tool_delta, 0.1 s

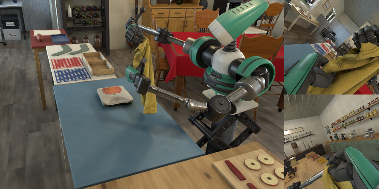R 19 306 1186, 62 40 -68, -58 -36 -73, 0, tips 14 47 121, 23 57 125, 4 55 124, -12 51 122, -28 54 109. L 5 447 1175, 39 8 92, 92 0 -39, 0, tips 17 -46 121, 19 -62 126, 4 -59 125, -12 -54 122, -27 -56 109. Base. Camera 1596, 2 46 89, 100 -4 0

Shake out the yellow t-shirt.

R500500500t508531480i497478490m500492496r500500500l500500500 L507513487505493502500t504470482i501526489m501512495r500501499l500500500 B500500500
